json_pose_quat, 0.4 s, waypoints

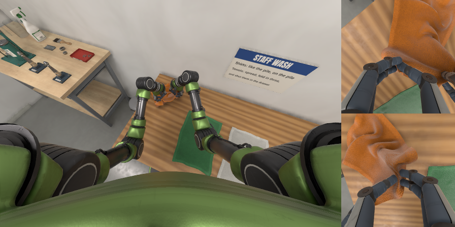R 611 -42 969, 11 0 -99, -34 -94 -4, 3, tips 0 -9 142, 12 11 145, -12 10 144. L 577 76 968, 11 0 -99, 47 -88 5, 0, tips 0 6 142, 12 -1 142, -12 -9 145. Base. Head 0 63. Camera 97 0 1663, 45 0 -89, 0 -100 0
{"right": {"position": [0.611, -0.042, 0.969], "rotation": [0.010, -0.984, 0.172, -0.053], "gripper": 0.003, "thumb": [0.000, -0.009, 0.142], "index": [0.012, 0.011, 0.145], "middle": [-0.012, 0.010, 0.144]}, "left": {"position": [0.577, 0.076, 0.968], "rotation": [0.011, 0.969, 0.242, 0.052], "gripper": 0.000, "thumb": [0.000, 0.006, 0.142], "index": [0.012, -0.001, 0.142], "middle": [-0.012, -0.009, 0.145]}, "base": [0.000, 0.000, 0.000], "head": [-0.002, 1.099]}

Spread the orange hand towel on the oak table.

{"right": {"position": [0.618, -0.048, 1.036], "rotation": [0.021, -0.976, 0.186, -0.108], "gripper": 0.000, "thumb": [0.000, 0.008, 0.134], "index": [0.012, -0.004, 0.138], "middle": [-0.012, -0.004, 0.138]}, "left": {"position": [0.594, 0.071, 1.036], "rotation": [0.022, 0.969, 0.223, 0.105], "thumb": [0.000, -0.009, 0.133], "index": [0.012, 0.006, 0.138], "middle": [-0.012, 0.007, 0.137]}}
